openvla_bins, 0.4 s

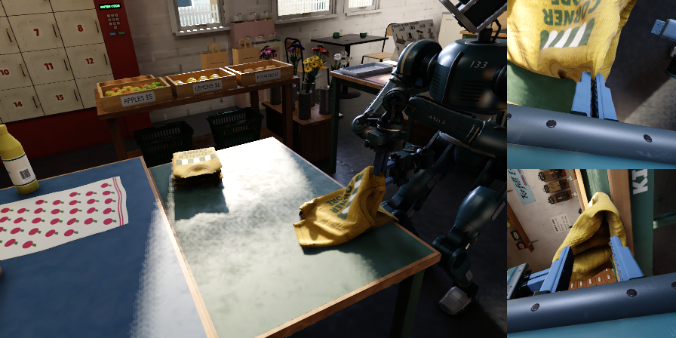R 412 28 1097, -90 31 -30, 14 87 48, 49. L 365 6 968, -8 91 41, 90 -12 42, 5. Base. Camera 618, -7 -88 -47

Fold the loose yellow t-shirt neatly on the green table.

128 128 128 128 128 128 113 121 119 130 127 127 130 0 128 128 128
